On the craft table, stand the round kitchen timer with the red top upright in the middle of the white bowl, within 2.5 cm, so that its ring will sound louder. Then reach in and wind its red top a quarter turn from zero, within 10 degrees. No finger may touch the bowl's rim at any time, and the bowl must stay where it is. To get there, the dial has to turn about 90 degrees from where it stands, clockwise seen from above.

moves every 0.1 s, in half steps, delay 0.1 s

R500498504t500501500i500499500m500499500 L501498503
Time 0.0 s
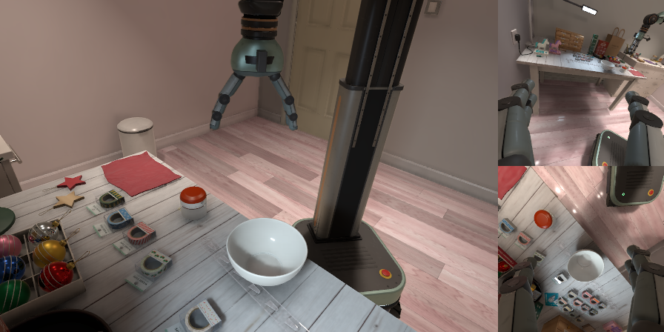C531 R504554382500600500599500514126t500425646i512574647m488574647e480460449 L720552376414525455449477583126t500575645i512426647m488426647e727508463

R491506504500502496500t500509500i500491500m500491500
R478522504499504488500t500512500i500488500m500488500
R464540509494506481500t500511499i500489499m500489499e499466484
R452556514488510476500t500508499i500490499m500490499e498454477
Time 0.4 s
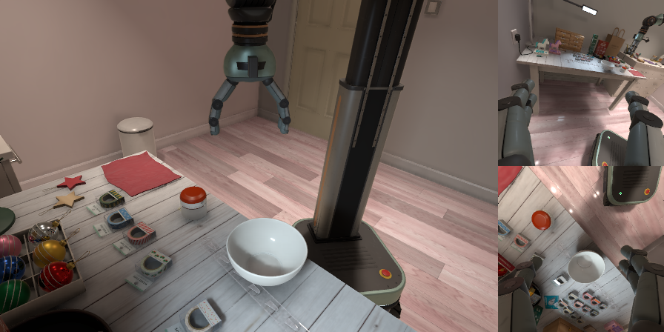C531 R501558382507600499599494512111t500435646i512563647m488563647e480460449 L721552376414525455449477583126t500575645i512426647m488426647e727508463

R446562517482516477500t500506500i500489500m500489500e501476485
R446560522478518482500t500506500i500489500m500489500e499506506
R451552526477518488500t500506500i500495500m500495500e499512515
R460544529477520493500t500507500i500496500m500496500e498508513
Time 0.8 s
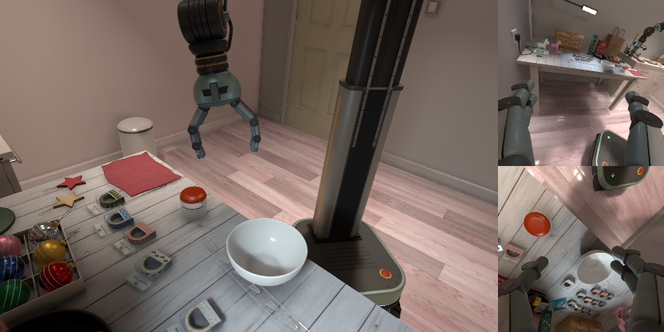C531 R490571385521597484598480503090t500444646i512550647m488550647e480454447 L720552376414525455449477583126t500575645i512426647m488426647e727508463

R468532526478518495500t500499500e499508515
R473526527478518500500t500504501i500491500m500491500e498508517
R478522525480518503500t500502500i500499500m500499500e498512526
R485520521482518504500t500505500i500498500m500498500e497520537
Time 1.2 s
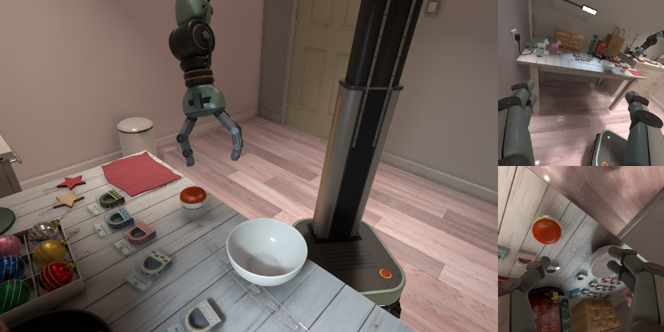C531 R482579390519592466597477493081t500448646i512545647m488545647e479457451 L720552376414525455449477583126t500575645i512426647m488426647e727508463

R488516519481520506500i500503500m500503500e500520536
R490510515483520507500e501518534
R494510517490518506500
R496508512495514506500
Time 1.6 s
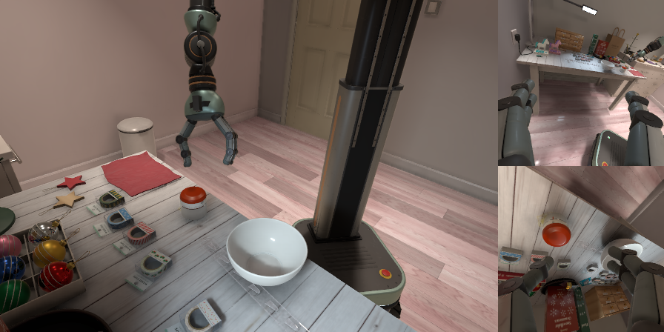C531 R479582394509588453596480481079t500451646i512547647m488547647e479461459 L720552376414525455449477583126t500575645i512426647m488426647e727508463

R500502504495510504500
R502500501495508504500
R500500504495510504500
R499500506495510504500e501504507
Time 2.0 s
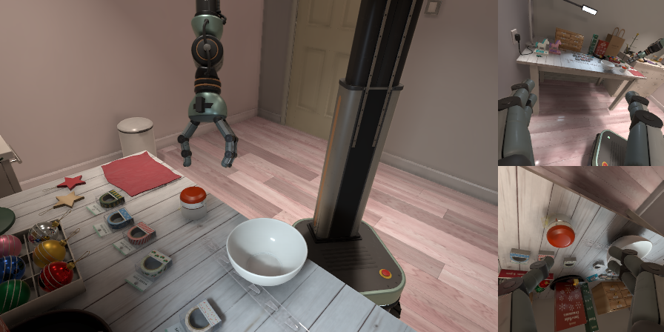C531 R479584395501586450595483474079t500451646i512547647m488547647e479464463 L720552376414525455449477583126t500575645i512426647m488426647e727508463

R499500506497510505500
R499504506499514506500
R497506505502522510500
R496508507503526511500
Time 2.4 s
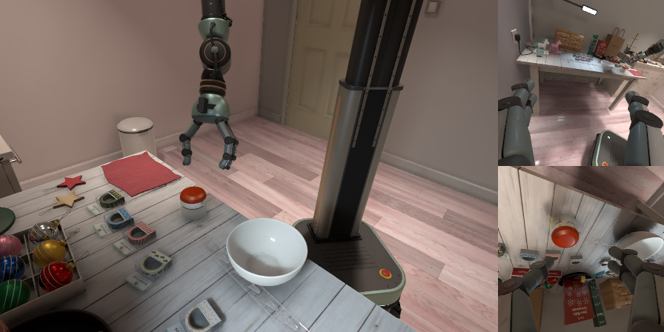C531 R478585396492585449592487464079t500451646i512547647m488547647e480466466 L720552376414525455449477583126t500575645i512426647m488426647e727508463

R492514507510528512500
R490518506512528511500
R492520507512522506500
R493516505511514501500
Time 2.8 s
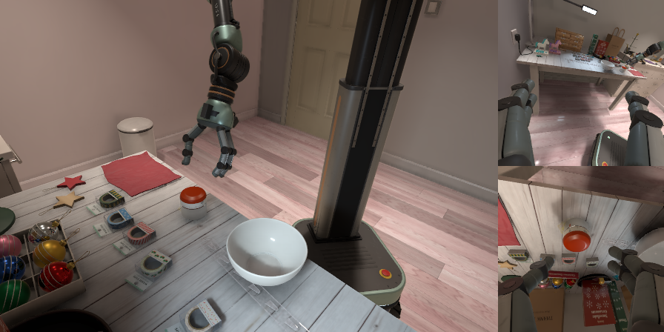C531 R476588397475588458584497445079t500451646i512547647m488547647e483476473 L720552376414525455449477583126t500575645i512426647m488426647e727508463

R496508503
R499500502502502501500
R501498503
hold
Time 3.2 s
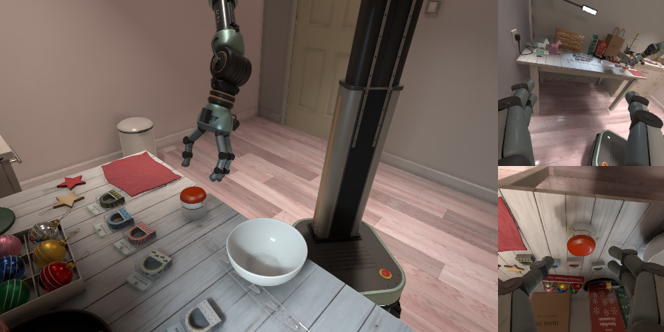C531 R475590397474589463581500442079t500451646i512547647m488547647e486481474 L720552376414525455449477583126t500575645i512426647m488426647e727508463

R499502502
R496514495
R489528490
R488540485
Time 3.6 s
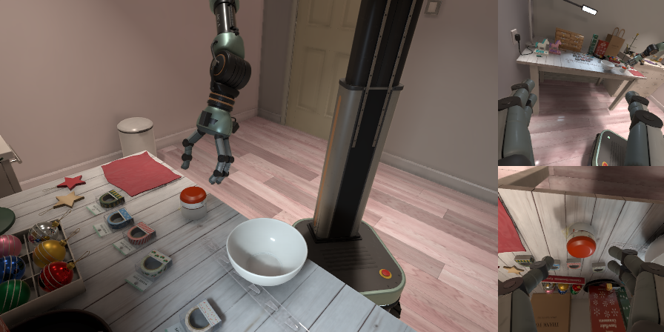C531 R474592396473589463581500441079t500451646i512547647m488547647e487483475 L720552376414525455449477583126t500575645i512426647m488426647e727508463

R487544482t500505500i500495500m500495500
R489540483
R491532486i500495500m500495500
R493524492t500498500i500499500m500499500
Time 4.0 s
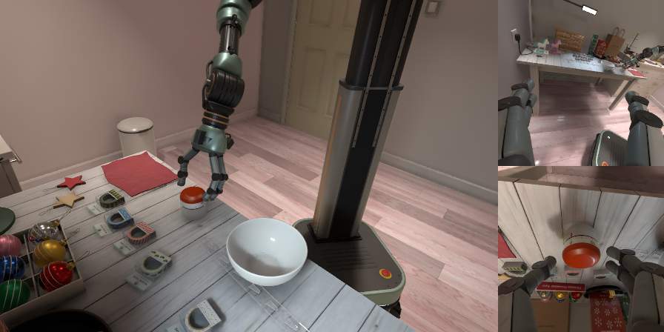C531 R472601393473589463581500441073t500455646i512544647m488544647e495497474 L720552376414525455449477583126t500575645i512426647m488426647e727508463

R496516495t500506500i500493500m500493500
R498508499t500501500i500499500m500499500
Rt500509499i500494500m500494500
Rt500499500i500502500m500502500
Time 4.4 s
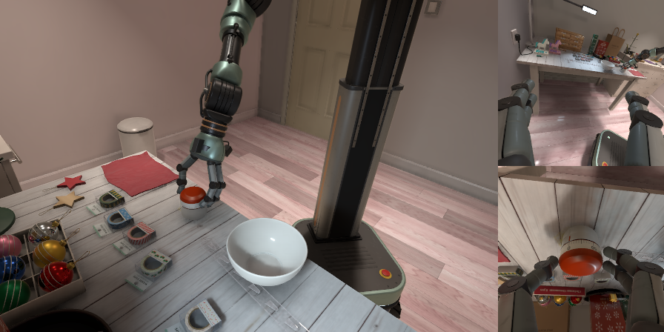C531 R471605391473589463581500441065t500458646i512540647m488540647e499502472 L720552376414525455449477583126t500575645i512426647m488426647e727508463

Rt500505500i500495500m500495500
Rt500505500i500495500m500495500
Rt500505500
Rt500501500i500499500m500499500
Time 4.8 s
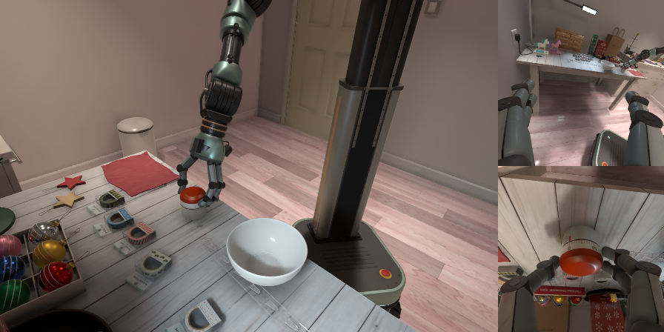C531 R471605391473589463581500441058t500462646i512537647m488537647e499502472 L720552376414525455449477583126t500575645i512426647m488426647e727508463

Rt500512498i500492499m500492499
Rt500522495i500484497m500484497
Rt500528492i500479495m500479495
hold
Rt500527492i500478495m500478495
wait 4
R501496503
R501494503
hold
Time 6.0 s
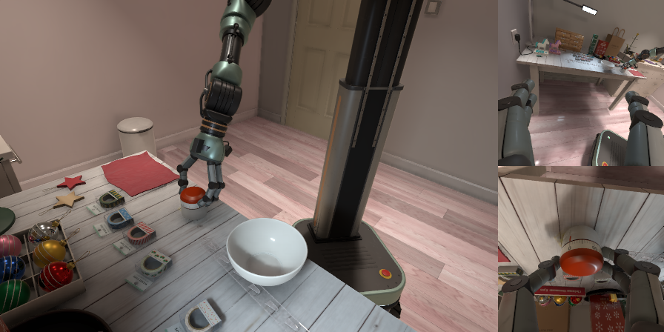C531 R471605391473589463581500441054t500464645i512535646m488535646e499502472 L720552376414525455449477583126t500575645i512426647m488426647e727508463

hold
R499480502
R503458499
R512438490500498500500
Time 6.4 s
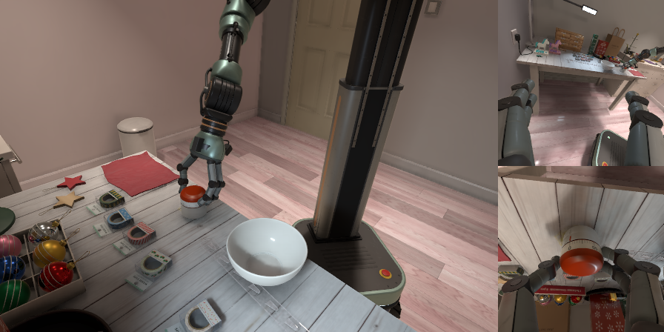C531 R471604391473589463581500441054t500464645i512535646m488535646e498500473 L720552376414525455449477583126t500575645i512426647m488426647e727508463

R522424480500494500500
R536428465500486500500
R550440451500476500500
R556454443500472500500
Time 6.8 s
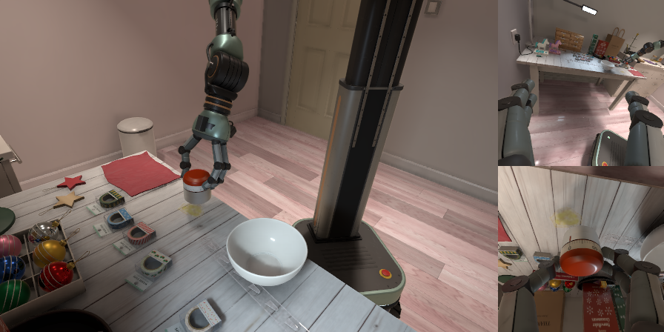C531 R475589386475589462584500446054t500464645i512535646m488535646e489487471 L720552376414525455449477583126t500575645i512426647m488426647e727508463

R561466437500468500500
R564478436499466497500
R565484435498466499500
R566492433500466500500
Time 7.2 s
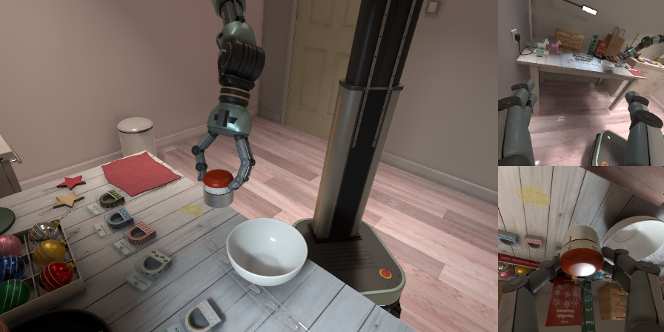C531 R489582373485589457594500467054t500464645i512535646m488535646e490491467 L720552376414525455449477583126t500575645i512426647m488426647e727508463

R565498435500468500500
R562502435498474499500
R560506441498480499500
R545508456500488500500
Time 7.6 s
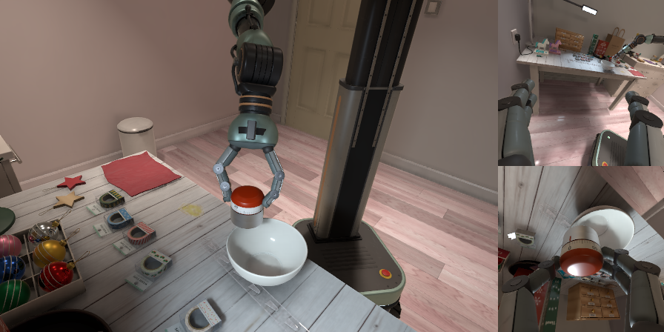C531 R503582357496589455599499490054t500464645i512535646m488535646e502505460 L720552376414525455449477583126t500575645i512426647m488426647e727508463

R531508471
R516502486
hold
hold
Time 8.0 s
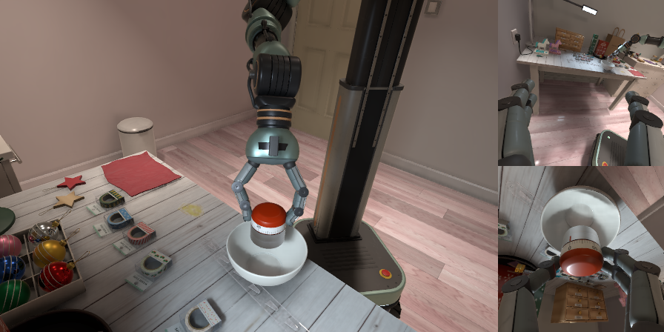C531 R511584350498589455600499495054t500465645i512535646m488535646e510512454 L721552376414525455449477583126t500575645i512426647m488426647e727508463

hold
hold
hold
R499498502
R498498504
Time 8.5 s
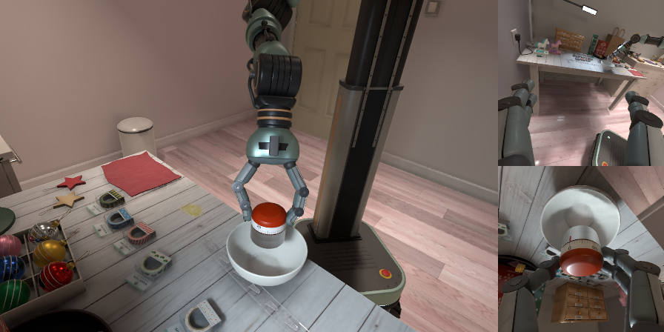C531 R511584350498589455600499495054t500464645i512535646m488535646e510512454 L720552376414525455449477583126t500575645i512426647m488426647e727508463

R498498504
hold
hold
hold
R502516501499498502500
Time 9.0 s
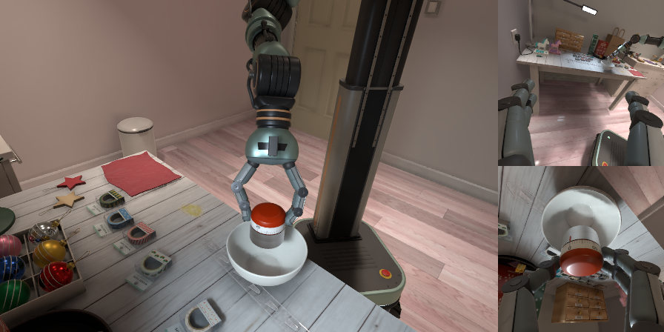C531 R511584350498589455600499495054t500464645i512535646m488535646e510512454 L720552376414525455449477583126t500575645i512426647m488426647e727508463

R500538500
R500554500
R500560500
R501552503
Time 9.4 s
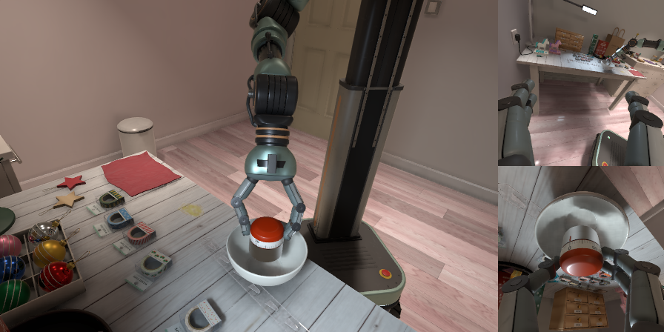C531 R511594349498589455600500496054t500464645i512535646m488535646e515515452 L720552376414525455449477583126t500575645i512426647m488426647e727508463

R501540503
R499526502
R499518502t500521495i500483497m500483497
Rt500507499i500494499m500494499
